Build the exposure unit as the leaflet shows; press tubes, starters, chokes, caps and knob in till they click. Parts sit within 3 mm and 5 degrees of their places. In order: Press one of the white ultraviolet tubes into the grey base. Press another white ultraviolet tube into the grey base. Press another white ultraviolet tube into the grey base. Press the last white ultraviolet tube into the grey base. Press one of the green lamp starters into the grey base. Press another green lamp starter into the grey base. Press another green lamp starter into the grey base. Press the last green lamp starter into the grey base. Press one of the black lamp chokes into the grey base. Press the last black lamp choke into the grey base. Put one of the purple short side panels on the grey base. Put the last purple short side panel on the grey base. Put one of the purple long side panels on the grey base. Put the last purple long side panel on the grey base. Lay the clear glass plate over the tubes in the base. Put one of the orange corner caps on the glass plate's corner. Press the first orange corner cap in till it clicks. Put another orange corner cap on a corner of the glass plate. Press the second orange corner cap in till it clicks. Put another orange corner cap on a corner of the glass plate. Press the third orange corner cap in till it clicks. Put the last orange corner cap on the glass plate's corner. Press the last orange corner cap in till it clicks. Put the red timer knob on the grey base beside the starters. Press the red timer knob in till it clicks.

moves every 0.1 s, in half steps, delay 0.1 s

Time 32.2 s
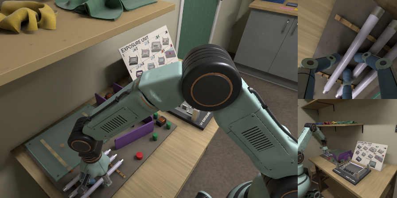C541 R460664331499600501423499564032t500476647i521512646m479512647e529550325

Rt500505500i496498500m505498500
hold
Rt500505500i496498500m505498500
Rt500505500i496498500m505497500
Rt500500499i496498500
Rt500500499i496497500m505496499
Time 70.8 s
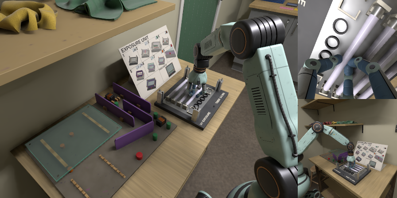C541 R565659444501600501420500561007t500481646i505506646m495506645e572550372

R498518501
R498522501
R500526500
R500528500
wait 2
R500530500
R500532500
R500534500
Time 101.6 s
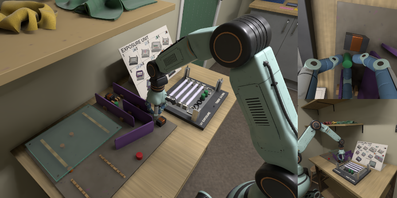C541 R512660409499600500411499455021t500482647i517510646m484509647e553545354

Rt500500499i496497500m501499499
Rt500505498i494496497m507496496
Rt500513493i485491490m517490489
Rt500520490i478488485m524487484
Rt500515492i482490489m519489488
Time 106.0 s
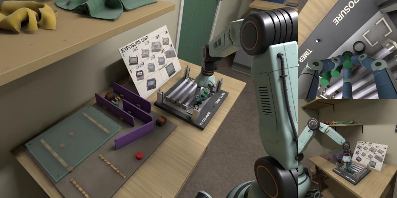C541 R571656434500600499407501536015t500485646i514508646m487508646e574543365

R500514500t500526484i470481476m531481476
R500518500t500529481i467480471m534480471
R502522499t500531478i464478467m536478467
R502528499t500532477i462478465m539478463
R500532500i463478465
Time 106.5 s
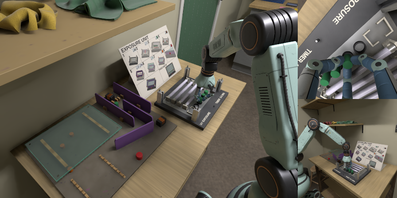C541 R571657434500600500407500536013t500486645i513508645m488507645e574544365

R499534498
R499534498
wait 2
R500526500t500527483i467480474m534480472
R500516500t500522488i473484481m528483480
R500510497t500516492i479487487m522487486
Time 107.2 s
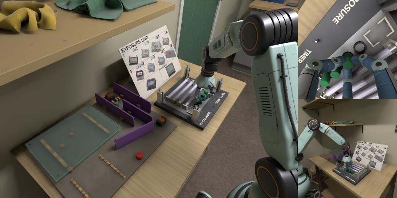C541 R571657434500600500407500536013t500486645i513508644m488508645e574544365

R500502497t500513494i483490491m518489490
R502498499t500511495i486491493m515491492
R502494499t500510496i488493494m514492493
R502494499t500509496i489493494m512493493
Rt500508496i490493494m512493493
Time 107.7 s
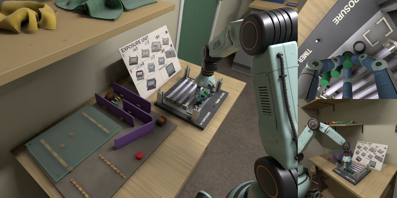C541 R571657434500600499407501536016t500485646i514509646m487508646e574543365

Ri490494495m511493494
Ri491494495m510494494
Rt500505498i493496497m508495496
Rt500502499i498498499m503498499
Rt500499500i501500500m499500500
R500496500t500497500i503501500m498501500
Rt500495500i504502500m496502500
Rt500494500i505502500m494503499
Ri503501500m496502499
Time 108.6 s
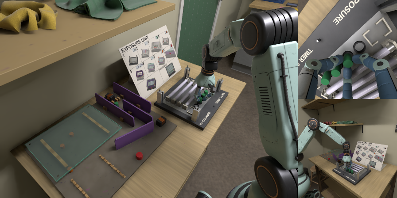C541 R571656434500600499407501536022t500481646i517510647m484510647e574543365

Ri501500500m498501500
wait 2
R500498500
R499484498
R494472499500504500500
R477468498500512500500
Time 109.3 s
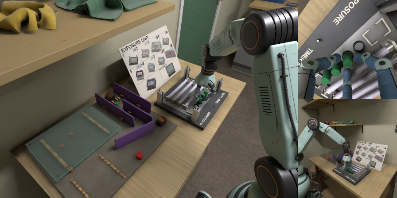C541 R571656434500600499407501536030t500477646i520511647m480512647e575543364

R455470499500518500500
R432470496500522500500
R415468498502524499500
R407468497500522500500
R402472498500522500500
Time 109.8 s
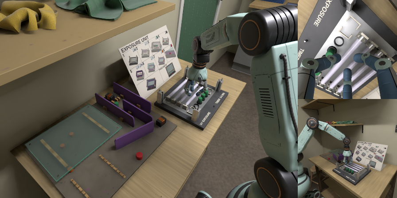C541 R557646433501600500414501551030t500477646i520511647m480512647e570541360

R399476498501522502500
R398478496501522502500
R398480496501522502500
R397486497501522502500
R397490497500520500500
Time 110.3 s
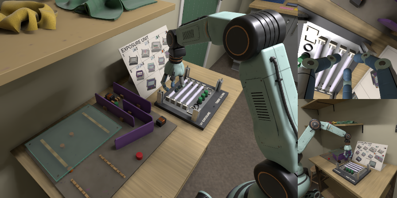C541 R530639433500600500427500568030t500477646i520511647m480512647e561544359

R398492496500520500500
R400494495501520502500
R398496493501520502500
R398500493501520502500
R397504492501520502500
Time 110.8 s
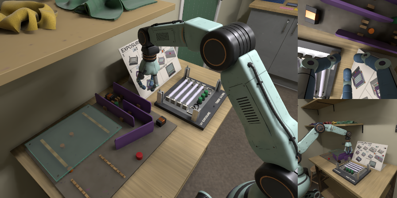C541 R501637432501600501441500581030t500477646i520511647m480512647e549553363

R399510490501518502500
R400514489501518502500
R406522487501514502500
R417530488501508502500
R437538490
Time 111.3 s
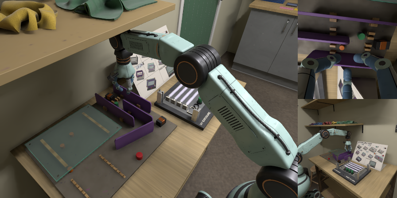C541 R477639429501600502455499589030t500477646i520511647m480512647e534571366

R457544492
R475540495
R489532499
R497518500
R500506500
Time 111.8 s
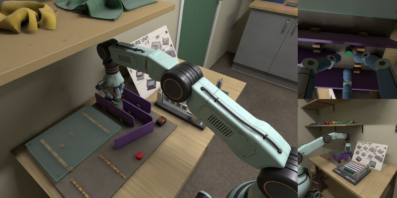C541 R463649427500600502457498590030t500477646i520511647m480512647e527584368

hold
hold
R500512503500502500500
R500526503
R498532501
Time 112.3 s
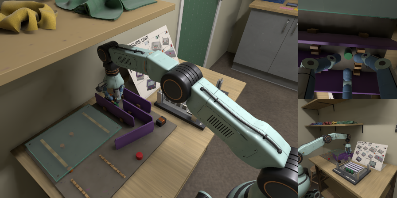C541 R463653427500600502458498591030t500477646i520511647m480512647e527585368

R500532500
R500526500
R500518500
R500510500
hold
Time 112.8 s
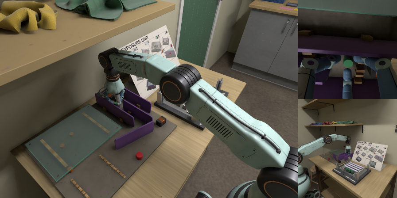C541 R463659427500600502458498591030t500477646i520511647m480512647e526587368

hold
Rt500505500i496498500m505497500
hold
Rt500505500i496497500m505497500
Rt500505500i496497500m505497500
Rt500505500i495497500m505497500
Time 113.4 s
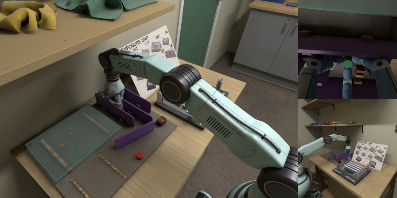C541 R463660428500600502458498591020t500482646i516509647m485509647e526587368

Rt500501500i498499499m502499499
Rt500508496i488494494m512493493
Rt500516491i479488486m521488485
Rt500521487i474485481m526485480
Rm525485482
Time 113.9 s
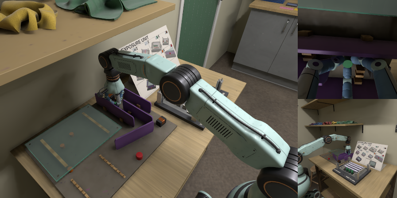C541 R463660428500600502458498591015t500485646i514508646m487507646e526587368

Rt500519489m525486483
hold
hold
R500492500
R500482500
R503464500
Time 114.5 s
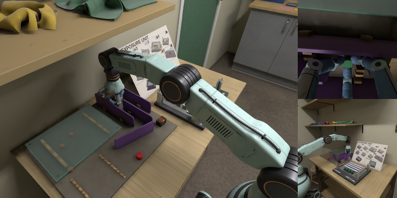C541 R463658428500600502458498591014t500485646i514508646m488507646e526586368

R504450499
R510436500
R521430501
R536434499
R550446498
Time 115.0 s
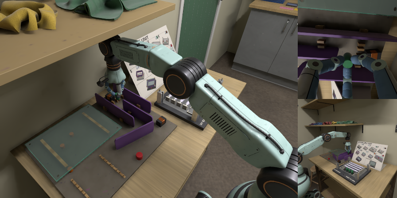C541 R467643428500600502458498591014t500485646i514508646m488507646e529580367

R569462495498492501500
R586478494497484500500
R597490492499478498500
R602500491500476500500
R605506491500476500500
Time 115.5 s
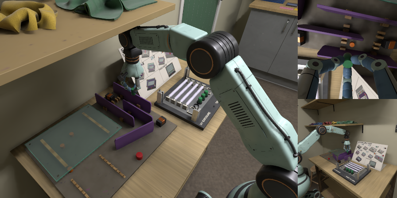C541 R488636426499600502446498584014t500485646i514508646m488507646e542558362

R606510493499476498500
R606512493499476498500
R604514494499476498500
R606514496499474498500
R605516499499474498500
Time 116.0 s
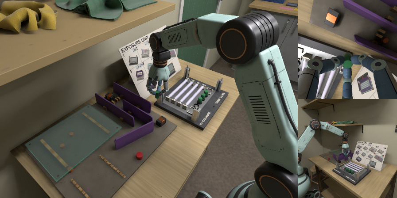C541 R517639423499600501428498570014t500485646i514508646m488507646e557543355

R604516500499474498500
R605518501500472500500i475484482
R605520504500472500500
R603524508499472498500
R595526512500470497500
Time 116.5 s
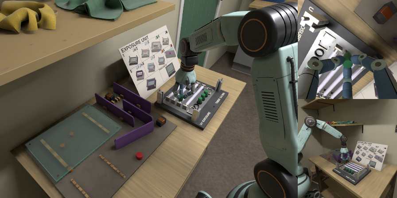C541 R546644424498600500413498549014t500485646i514508646m488507646e567538353

R584528514502470499500
R566528513500472500500
R546526511499478498500
R526524507499482498500
R511518504500488500500
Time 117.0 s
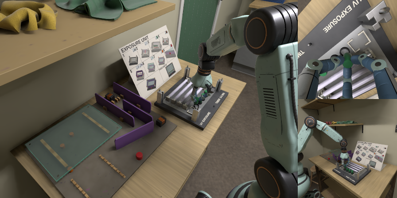C541 R565652427499600499404499526014t500485646i514508646m488507646e573539357

R504510502502494499500
hold
hold
hold
R499500498
R499502498497500500500
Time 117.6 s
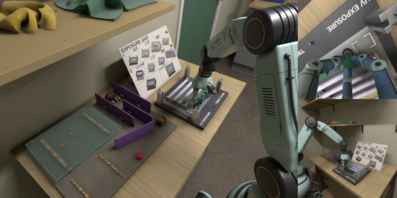C541 R566654427499600500402499522014t500485646i514508646m488507646e573540358

R499502498m524487484
R500504500
R499506498
R500508500
R500508500
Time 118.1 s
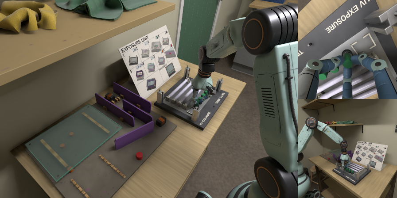C541 R565655427499600499402500522014t500485646i514508646m488507646e573540359

R500510500
R500508500
R500504500
hold
hold
R500506500t500523486i471481477m529485479
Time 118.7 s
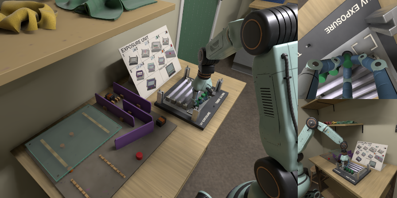C541 R565656427499600499402500522014t500485646i514508646m488507646e573541360

R500510500t500530478i463477464m537480466
R500514500t500531477i462476462m538479465
R500520500
R499524498i462476463
R499526498t500530479i461478464m537477464
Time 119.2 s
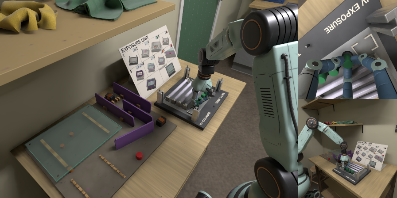C541 R565657427499600499402499522013t500486644i514508645m488508645e572541361

R499530498
R499534498
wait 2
R499524498t500527483i466481472m533481472
R499516498t500521488i472484480m527484480
R499508498t500516493i478488487m521488487
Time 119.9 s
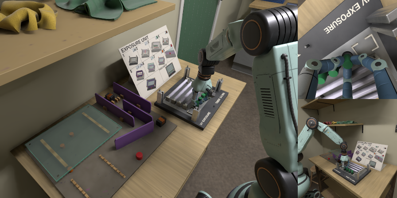C541 R565657427499600499402499522013t500485644i514508645m488507645e572541361

R499502498t500512495i482490491m517490491
R500498500t500511495i485492492m514492492
R500494500t500510496i487493493m513493493
Rt500509496i488494494m511494494
Rt500508497i489495495
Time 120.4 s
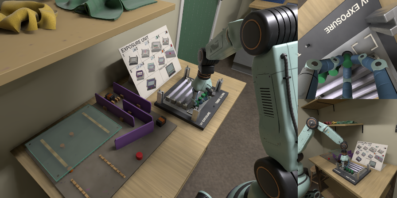C541 R565657427499600498402500522015t500484646i515508646m487507646e572541360

Ri490495495m510495495
Rt500507497m509495495
Rt500505498i493496497m507496497
Rt500502499i497499499m502499499
Rt500499500i501501500m499500500
Rt500497500i503502500m498501500
Rt500495500i504502500m496502500
Rt500484500i513508500m485509500
Rt500487500i511507500m487508500
